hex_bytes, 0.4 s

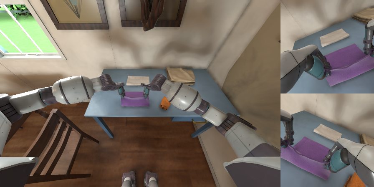R 46 638 508, -21 96 -18, -2 18 98, 0, tips 22 46 154, 31 64 155, 6 63 154. L -151 638 512, 21 96 -16, 3 -17 -99, 0, tips 22 -44 154, 32 -62 155, 6 -61 154. Base. Head 0 50. Camera 1544, 0 77 64, 100 0 0

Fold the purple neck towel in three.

7F49F982DB057EE883FFF8008008008008008008008008007F76138265067FC739FF2800800800800800800800800800800800800800800
